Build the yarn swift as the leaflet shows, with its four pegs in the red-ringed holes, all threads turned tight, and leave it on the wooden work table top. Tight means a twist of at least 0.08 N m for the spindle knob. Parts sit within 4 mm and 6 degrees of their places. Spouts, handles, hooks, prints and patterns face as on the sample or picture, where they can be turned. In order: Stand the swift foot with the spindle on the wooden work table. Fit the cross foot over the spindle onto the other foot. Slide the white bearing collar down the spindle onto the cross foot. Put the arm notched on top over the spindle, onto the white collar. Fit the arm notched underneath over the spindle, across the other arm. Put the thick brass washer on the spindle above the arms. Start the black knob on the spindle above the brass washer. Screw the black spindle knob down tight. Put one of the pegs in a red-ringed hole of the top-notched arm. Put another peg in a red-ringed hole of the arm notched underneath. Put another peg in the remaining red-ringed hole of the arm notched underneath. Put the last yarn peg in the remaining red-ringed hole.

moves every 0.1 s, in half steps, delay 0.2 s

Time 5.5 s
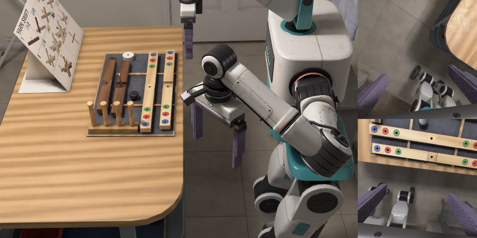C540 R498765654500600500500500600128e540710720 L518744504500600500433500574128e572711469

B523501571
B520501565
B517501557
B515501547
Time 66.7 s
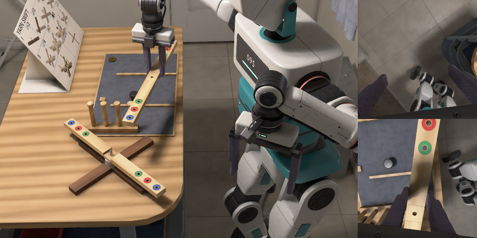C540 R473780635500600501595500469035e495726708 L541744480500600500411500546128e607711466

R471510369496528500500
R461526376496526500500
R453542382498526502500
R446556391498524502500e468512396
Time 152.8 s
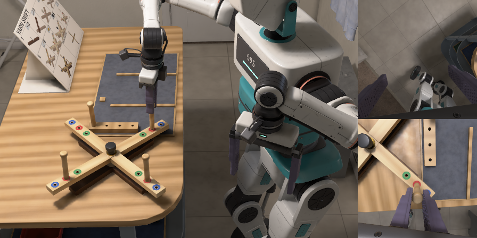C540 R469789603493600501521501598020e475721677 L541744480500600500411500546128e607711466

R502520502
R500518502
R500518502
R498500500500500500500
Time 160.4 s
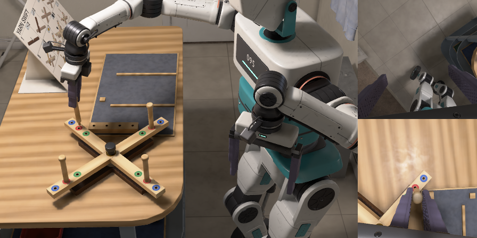C540 R408782604482598505522499598020e470722657 L541744480500600500411500546128e607711466

hold
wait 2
R502504502
R502508502
R500512502
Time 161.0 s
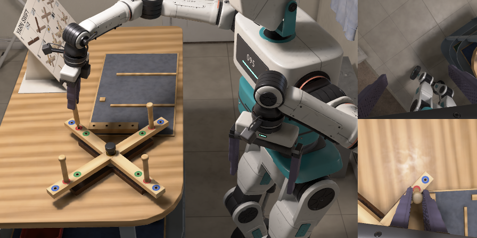C540 R407783603481598504522500598020e470722656 L541744480500600500411500546128e607711466

R500512502
R500510502
R498510502
R498510502
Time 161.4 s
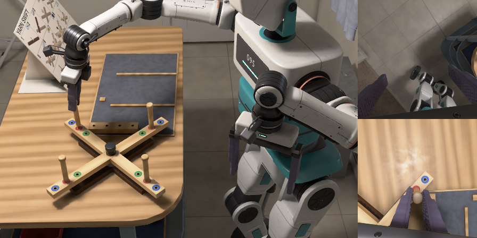C540 R407785604481598505522500598020e470724657 L541744480500600500411500546128e607711466

R496512504
R496512504
R498512504
R498514504
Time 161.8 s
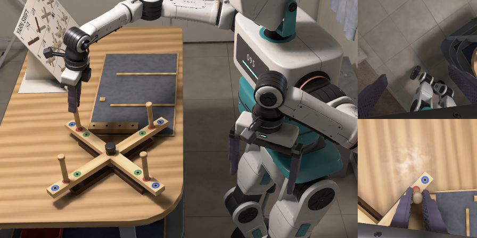C540 R407787604481598504522500598020e469724657 L541744480500600500411500546128e607711466

R498518504
R498520502
R500520502
R500522502
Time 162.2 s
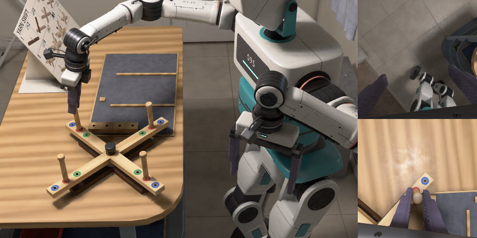C540 R407788604481598504522500598020e469725658 L541744480500600500411500546128e607711466

R500522504
R500522504
R498524504
R500526502e500502498
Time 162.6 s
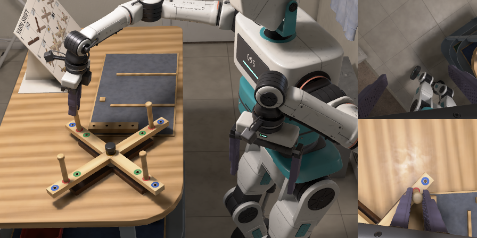C540 R407790604481598504522500598020e469726658 L541744480500600500411500546128e607711466

R500500500500500498500e500502500
Re500504500
hold
hold
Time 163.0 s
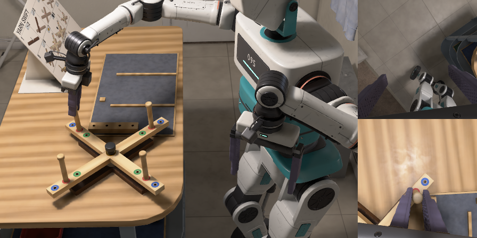C540 R407790604481598504522501598020e469726658 L541744480500600500411500546128e607711466

hold
hold
R504500498502500500500
R506496496
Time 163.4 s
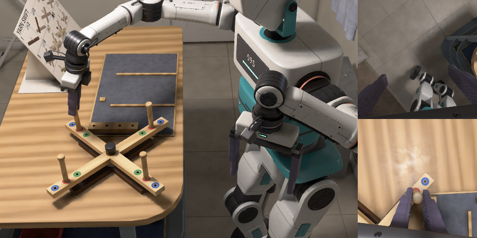C540 R406790604481598503522501598020e469726658 L541744480500600500411500546128e607711466

R506494494
R506490494
hold
hold
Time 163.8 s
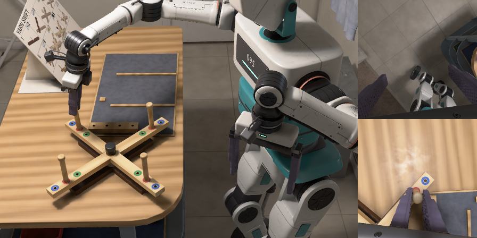C540 R407789604481598505522499598020e469726657 L541744480500600500411500546128e607711466

hold
R500500498498500498540
hold
R500500498500500500500
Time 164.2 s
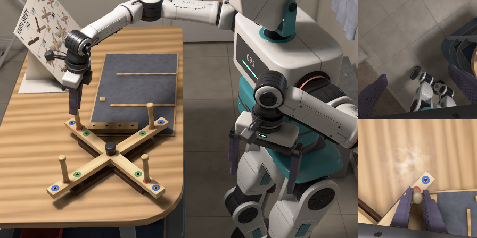C540 R408789603481598505522500598020e469725657 L541744480500600500411500546128e607711466

hold
hold
hold
hold
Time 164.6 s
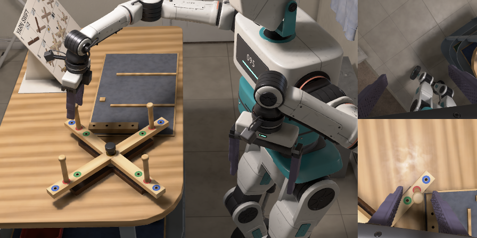C540 R408789603481598504522500598060e469725657 L541744480500600500411500546128e607711466

R500490500
R500476500
R506454500
R514434501
R530420500
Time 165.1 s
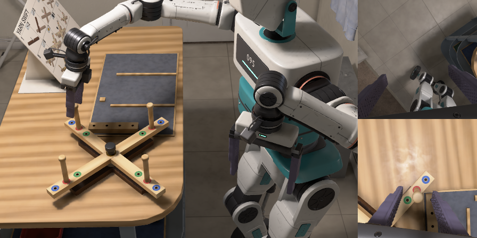C540 R407786603481598504522500598060e469724657 L541744480500600500411500546128e607711466

R542418500
R542432500
R536452500
R526470499
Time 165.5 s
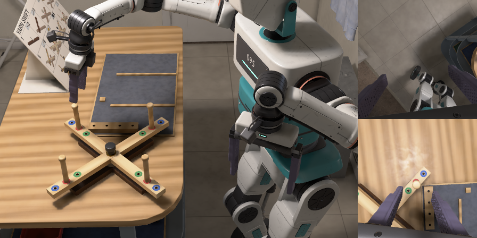C540 R413770603481598504522500598060e471717659 L541744480500600500411500546128e607711466

R516480499
R508490500
R504494500
hold
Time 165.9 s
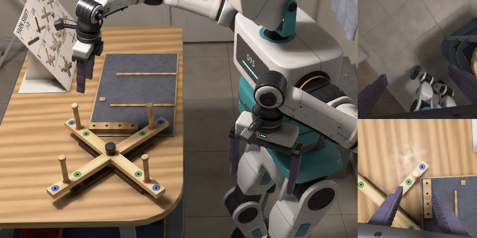C540 R419762603481598504522500598060e472713661 L541744480500600500411500546128e607711466

hold
hold
hold
hold
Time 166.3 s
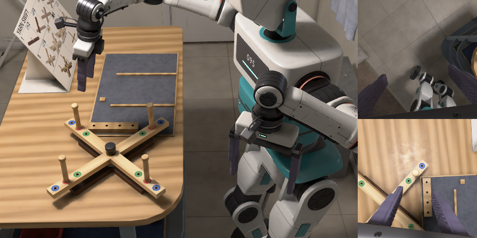C540 R420761603481598504522500598060e472713661 L541744480500600500411500546128e607711466

hold
hold
hold
hold
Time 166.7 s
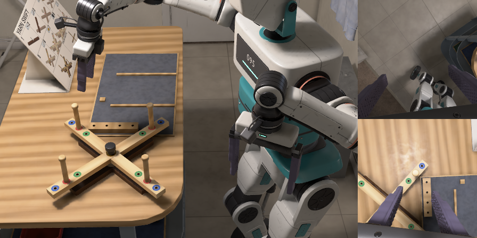C540 R420761603481598504522500598060e472713661 L541744480500600500411500546128e607711466

hold
hold
hold
hold
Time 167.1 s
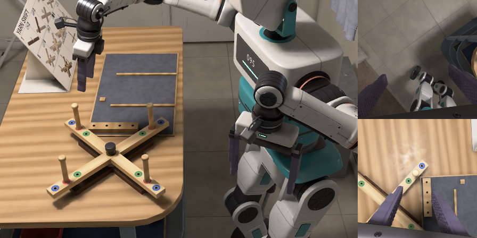C540 R420761603481598504522500598060e472713661 L541744480500600500411500546128e607711466

done
